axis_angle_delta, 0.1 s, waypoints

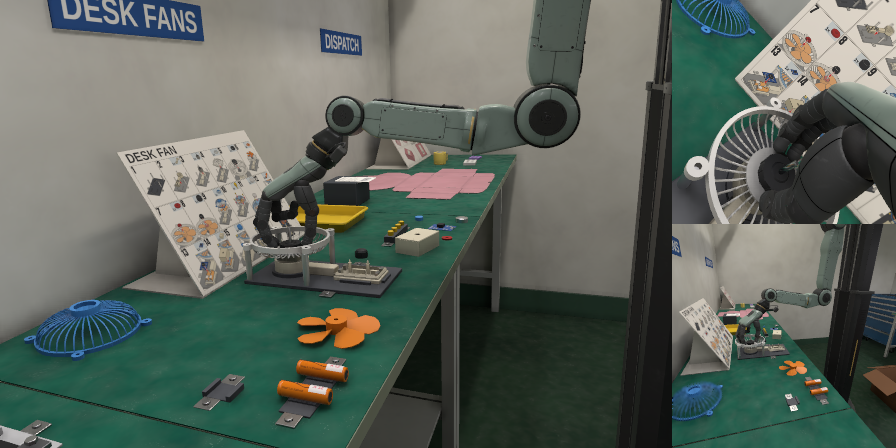R 555 97 873, 0 0 -100, 96 29 0, 46, tips 19 24 149, 30 88 150, 9 89 150, -13 48 80. Base. Camera 88 969 1156, 38 -89 -25, -93 -37 -6

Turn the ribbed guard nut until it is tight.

position: 0.0 0.0 0.0; rotation: 0.02 0.03 1.00 13.5; gripper: 4.6; thumb: 0.1 0.0 0.0; index: 0.0 0.0 0.0; middle: 0.0 0.0 0.0; ring: 0.0 0.1 -0.1
